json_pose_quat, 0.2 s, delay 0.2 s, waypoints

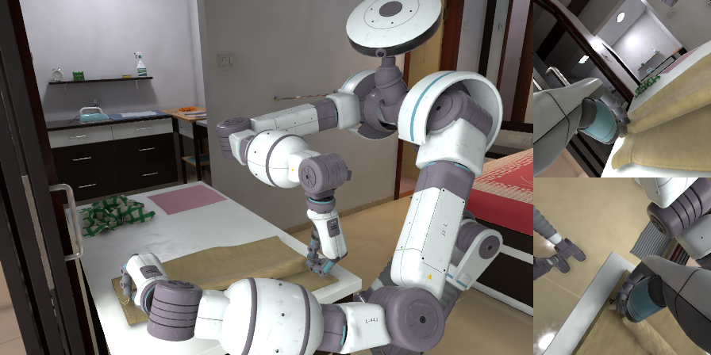R 424 173 907, 21 -61 -76, -25 72 -65, 0, tips 22 53 151, 29 70 154, 6 67 152. L 855 196 905, 37 -56 -74, -23 72 -66, 0, tips 19 -53 151, 32 -65 154, 4 -68 155. Base. Camera 734 967 1394, -23 -93 -30, -97 25 -3
{"right": {"position": [0.424, 0.173, 0.907], "rotation": [0.055, -0.156, 0.926, -0.339], "gripper": 0.000, "thumb": [0.022, 0.053, 0.151], "index": [0.029, 0.070, 0.154], "middle": [0.006, 0.067, 0.152]}, "left": {"position": [0.855, 0.196, 0.905], "rotation": [0.137, -0.176, 0.917, -0.331], "gripper": 0.000, "thumb": [0.019, -0.053, 0.151], "index": [0.032, -0.065, 0.154], "middle": [0.004, -0.068, 0.155]}, "base": [0.000, 0.000, 0.000]}

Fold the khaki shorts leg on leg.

{"right": {"position": [0.423, 0.174, 0.907], "rotation": [0.056, -0.156, 0.927, -0.337], "gripper": 0.006, "thumb": [0.022, 0.042, 0.153], "index": [0.030, 0.074, 0.154], "middle": [0.006, 0.075, 0.154]}, "left": {"position": [0.854, 0.197, 0.907], "thumb": [0.022, -0.046, 0.153], "index": [0.030, -0.070, 0.154], "middle": [0.006, -0.071, 0.154]}}
